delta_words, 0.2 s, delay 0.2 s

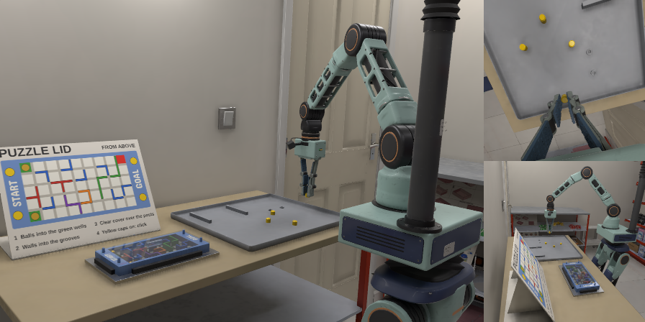R 246 373 1602, 0 100 0, -66 0 75, 14. Base. Camera 459, 1 17 99, 100 -3 0

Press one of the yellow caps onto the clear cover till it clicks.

R left 77 up 9 near 70 tipaway 0 close 6 B500500500
